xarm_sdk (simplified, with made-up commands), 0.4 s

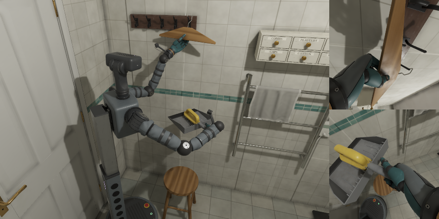R 488 -198 1051, -45 60 -67, 89 25 -37, 0, tips 64 96 80, 22 41 80, 5 38 65, -10 38 59, -24 37 54. L 619 214 1585, 57 -38 73, -69 -70 18, 5, tips 17 -36 124, 20 -57 126, 4 -55 125, -12 -53 121, -27 -51 110. Camera -278 -1067 1939, 42 74 -52, 87 -50 -1
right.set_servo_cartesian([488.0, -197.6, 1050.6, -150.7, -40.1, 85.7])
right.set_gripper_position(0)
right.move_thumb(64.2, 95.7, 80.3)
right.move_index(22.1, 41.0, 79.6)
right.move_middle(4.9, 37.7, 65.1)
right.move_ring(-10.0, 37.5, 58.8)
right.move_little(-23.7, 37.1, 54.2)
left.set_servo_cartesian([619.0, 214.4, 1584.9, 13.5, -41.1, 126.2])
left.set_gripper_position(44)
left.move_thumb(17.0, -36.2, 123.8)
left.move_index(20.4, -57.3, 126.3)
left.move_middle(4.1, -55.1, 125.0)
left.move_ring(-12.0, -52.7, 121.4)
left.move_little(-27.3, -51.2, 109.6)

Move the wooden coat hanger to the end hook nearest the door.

right.set_servo_cartesian([487.7, -197.7, 1052.1, -150.9, -41.0, 85.8])
right.move_thumb(64.0, 95.7, 80.5)
right.move_index(22.1, 39.5, 74.7)
right.move_middle(5.5, 41.0, 60.9)
right.move_ring(-10.8, 36.6, 58.1)
right.move_little(-23.6, 37.0, 54.9)
left.set_servo_cartesian([553.7, 237.7, 1592.3, 13.4, -41.0, 126.3])
left.set_gripper_position(0)
left.move_thumb(18.5, -76.2, 101.8)
left.move_index(19.3, -28.3, 111.3)
left.move_middle(5.0, -44.1, 119.2)
left.move_ring(-11.6, -47.8, 119.4)
left.move_little(-27.2, -51.2, 109.6)
